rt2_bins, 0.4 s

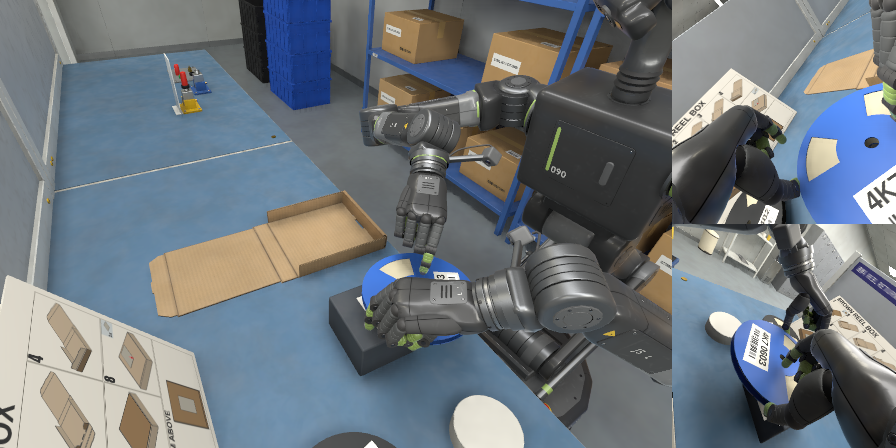R 538 3 947, 24 24 -94, 66 66 34, 33, tips 15 13 125, 15 79 125, 6 44 75, -10 40 66, -21 39 60. L 674 90 947, 24 -23 -94, -66 67 -34, 32, tips 14 -14 125, 15 -79 126, 6 -44 74, -10 -40 66, -22 -39 60. Base. Camera 913 311 1386, -42 -66 -62, -85 53 2

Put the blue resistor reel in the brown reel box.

0 128 127 128 128 128 128 206 128 129 128 128 128 128 128 128 128 128 128 128 128 128 128 128 126 128 128 128 127 171 128 128 128 128 128 128 128 128 128 128 128 128 128 128 128 128 128 128
